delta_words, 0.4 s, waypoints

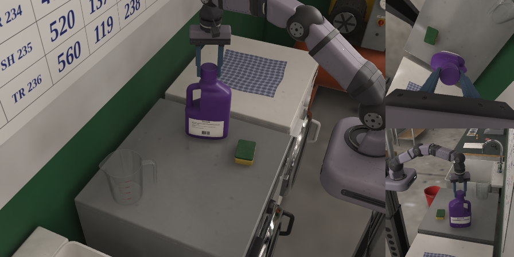R 59 783 1180, 0 100 -1, -100 0 1, 57. Camera 1053, 0 66 75, 100 -1 0

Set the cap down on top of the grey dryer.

R up 3 away 1 ccw 1 close 10
